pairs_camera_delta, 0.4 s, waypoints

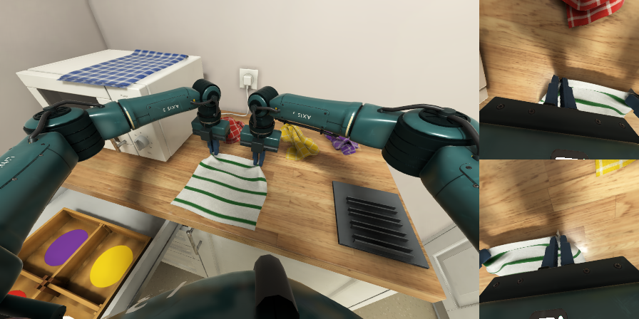R 62 7 583, 1 71 70, 95 21 -23, 7. L -89 -31 625, 0 71 71, 95 23 -23, 6. Base. Head 8 42. Camera 586, 0 -74 -67

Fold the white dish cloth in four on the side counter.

R: position x=-8 y=-3 z=-38 rotation rx=+3.8 ry=+0.9 rz=-1.1 grip=-2 | L: position x=-8 y=-3 z=-38 rotation rx=+3.6 ry=+0.9 rz=-0.9 grip=-1 | base forward=+0 left=+0 turn_left=+0.0 | head pan=+0.1 tilt=-0.1
